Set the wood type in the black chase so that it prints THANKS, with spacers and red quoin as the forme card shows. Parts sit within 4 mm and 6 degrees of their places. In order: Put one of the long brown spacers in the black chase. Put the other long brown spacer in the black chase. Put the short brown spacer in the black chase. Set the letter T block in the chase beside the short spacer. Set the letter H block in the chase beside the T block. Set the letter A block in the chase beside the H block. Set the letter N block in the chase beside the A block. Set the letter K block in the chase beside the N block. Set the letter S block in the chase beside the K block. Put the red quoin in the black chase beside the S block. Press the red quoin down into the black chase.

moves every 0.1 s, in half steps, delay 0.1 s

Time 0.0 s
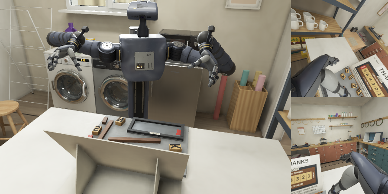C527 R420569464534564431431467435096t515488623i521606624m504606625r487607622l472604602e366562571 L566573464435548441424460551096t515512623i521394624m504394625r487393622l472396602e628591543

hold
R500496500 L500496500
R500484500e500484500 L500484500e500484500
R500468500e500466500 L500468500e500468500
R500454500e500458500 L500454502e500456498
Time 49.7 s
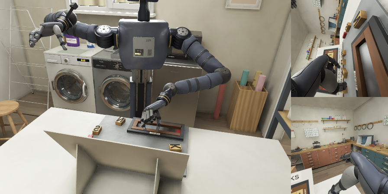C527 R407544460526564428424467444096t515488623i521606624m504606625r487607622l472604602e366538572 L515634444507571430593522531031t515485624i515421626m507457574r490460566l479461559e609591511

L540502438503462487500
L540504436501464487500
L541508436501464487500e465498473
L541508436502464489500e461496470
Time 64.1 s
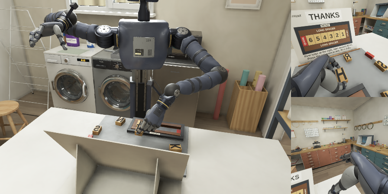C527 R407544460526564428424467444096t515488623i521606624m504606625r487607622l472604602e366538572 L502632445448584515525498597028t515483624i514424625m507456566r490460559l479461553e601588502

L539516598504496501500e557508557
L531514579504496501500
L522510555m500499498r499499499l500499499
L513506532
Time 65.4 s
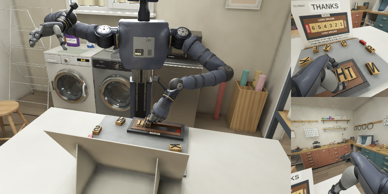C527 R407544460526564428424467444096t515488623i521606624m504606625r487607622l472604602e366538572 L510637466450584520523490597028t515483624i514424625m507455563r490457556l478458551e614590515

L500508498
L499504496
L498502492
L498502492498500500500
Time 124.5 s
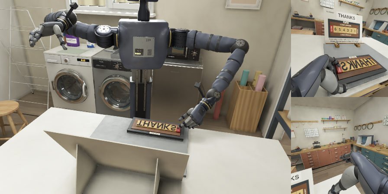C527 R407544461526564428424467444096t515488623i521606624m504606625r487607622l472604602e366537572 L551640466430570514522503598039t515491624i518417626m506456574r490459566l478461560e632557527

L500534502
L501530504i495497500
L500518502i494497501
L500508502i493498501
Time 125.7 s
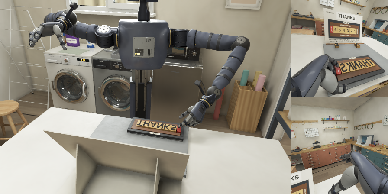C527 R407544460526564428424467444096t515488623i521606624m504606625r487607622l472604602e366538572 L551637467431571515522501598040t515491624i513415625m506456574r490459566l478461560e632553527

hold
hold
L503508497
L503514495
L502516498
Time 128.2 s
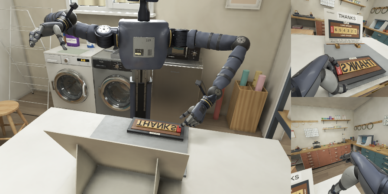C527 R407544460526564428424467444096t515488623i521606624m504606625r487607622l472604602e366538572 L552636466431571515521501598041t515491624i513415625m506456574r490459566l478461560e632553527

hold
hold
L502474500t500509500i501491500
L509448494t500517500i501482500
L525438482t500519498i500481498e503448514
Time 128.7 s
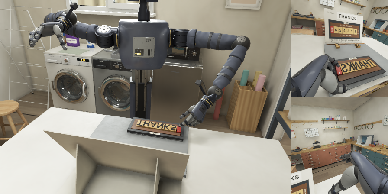C527 R407544460526564428424467444096t515488623i521606624m504606625r487607622l472604602e366538572 L552634466431570515522500598043t515493625i515414626m506456574r490459566l478461560e632551527

L543440470t500512498e507464521
L561452458i500496499e506478519
L571464450e502488508
L577470447e504504507
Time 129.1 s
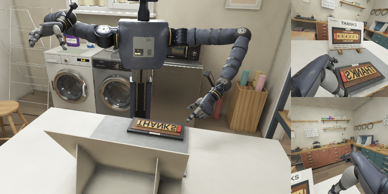C527 R407544460526564428424467444096t515488623i521606624m504606625r487607622l472604602e366537572 L561622460431571515521501598071t515512623i515395624m506456574r490459566l478461560e633543531

L576470445500498500500e503510503
L577472447e502518498
L575470447500498500500e501524494
L577472447e497524486
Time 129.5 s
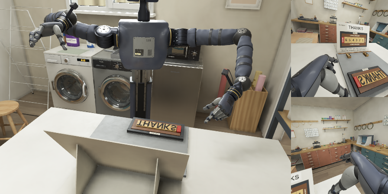C527 R407544460526564428424467444096t515488623i521606624m504606625r487607622l472604602e366538572 L577615448431571514521500598072t515512623i515395624m506456574r490459566l478461560e634544531

L577472447500498500500
L564476454
L548480465
L528488480
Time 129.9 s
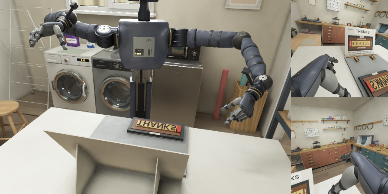C527 R407544460526564428424467444096t515488623i521606624m504606625r487607622l472604602e366537572 L594609437430570514520500598072t515512623i515395624m506456574r490459566l478461560e632547527

hold
hold
hold
hold
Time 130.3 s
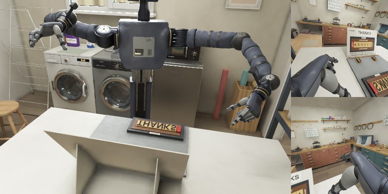C527 R407544460526564428424467444096t515488623i521606624m504606625r487607622l472604602e366537572 L597608435430570514520500598072t515512623i515395624m506456574r490459566l478461560e631548525

hold
hold
hold
hold
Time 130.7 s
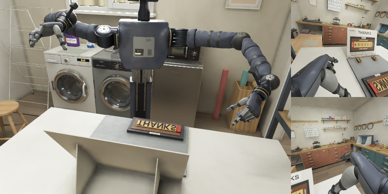C527 R407544460526564428424467444096t515488623i521606624m504606625r487607622l472604602e366537572 L597608434430571514520500598072t515512623i515395624m506456574r490459566l478461560e631548525

hold
hold
hold
hold
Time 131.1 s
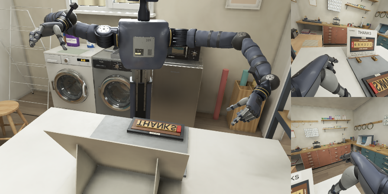C527 R407544460526564428424467444096t515488623i521606624m504606625r487607622l472604602e366537572 L597608435430571514520500598072t515512623i515395624m506456574r490459566l478461560e631548525

done
